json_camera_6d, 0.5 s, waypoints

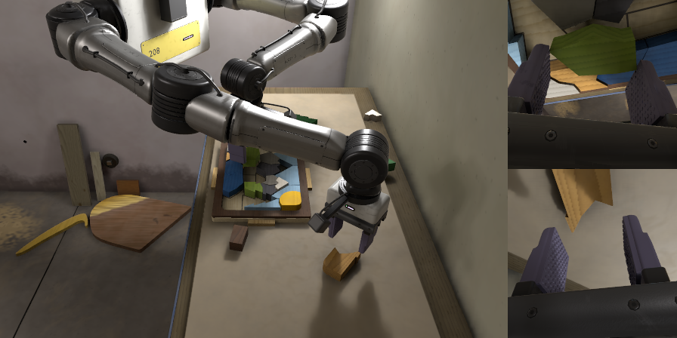R 178 121 800, 0 80 61, -79 -37 49, 51. L -18 -50 1010, 2 79 61, -44 56 -70, 70. Base. Camera 653, 0 -79 -61
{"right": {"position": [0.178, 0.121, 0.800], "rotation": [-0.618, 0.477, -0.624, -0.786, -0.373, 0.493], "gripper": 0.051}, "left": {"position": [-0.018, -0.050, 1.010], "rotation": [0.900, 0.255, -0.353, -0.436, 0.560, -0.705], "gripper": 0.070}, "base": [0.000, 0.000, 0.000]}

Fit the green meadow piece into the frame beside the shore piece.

{"right": {"position": [0.147, 0.156, 0.778], "rotation": [-0.617, 0.480, -0.624, -0.787, -0.372, 0.492], "gripper": 0.051}, "left": {"position": [-0.019, -0.038, 1.020], "rotation": [0.900, 0.261, -0.350, -0.436, 0.557, -0.707], "gripper": 0.063}, "base": [0.000, 0.000, 0.000]}
